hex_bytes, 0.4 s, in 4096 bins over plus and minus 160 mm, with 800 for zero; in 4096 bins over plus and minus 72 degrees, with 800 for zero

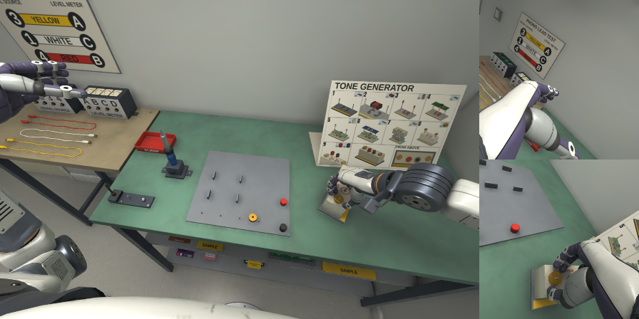R 291 517 292, 1 100 -1, -41 1 91, 33, tips 15 23 124, 24 71 125, 6 71 126, -10 41 64, -22 40 57. L -335 200 373, 67 33 67, 69 6 -72, 96, tips 15 12 123, 21 -106 124, 4 -106 125, -13 -107 122, -28 -104 102. Base. Camera 1447, 0 76 65, 100 0 0

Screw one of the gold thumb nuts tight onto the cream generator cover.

7F28048037FC7FB4C4A598008008008008008008008008008007F381080480080E800800800800800800000800800800800800800800800800800800800800800800800800800
